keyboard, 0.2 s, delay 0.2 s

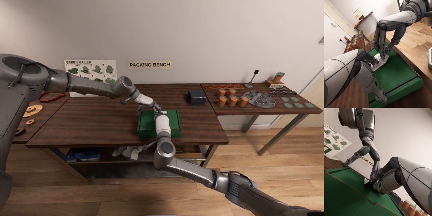R -13 492 458, -3 64 76, -3 -76 64, 0, tips 17 41 134, 26 54 135, 6 54 135, -11 51 131. L -81 506 507, 3 100 -1, -100 2 -4, 104, tips 9 10 133, 25 -109 136, 7 -112 136, -11 -113 132. Base. Camera 1387, 0 66 75, 100 0 0

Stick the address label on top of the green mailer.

R> d1 f2 L> a1 f4 index 0 -1 -1
